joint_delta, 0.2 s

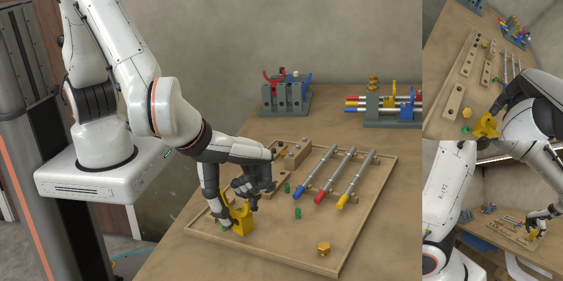R joints 43 21 103 18 80 -150, 514 -238 56, 9 -4 -100, 46 89 0, 25, tips 21 34 177, 22 100 179, 8 61 105, -14 57 94, -30 56 84. Torso joints 429. Base. Camera 766 -903 541, -36 83 -42, 93 34 -13

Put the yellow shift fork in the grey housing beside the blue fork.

R500500500500500500492t500505500i500493499m500500501l500500500 B500500500
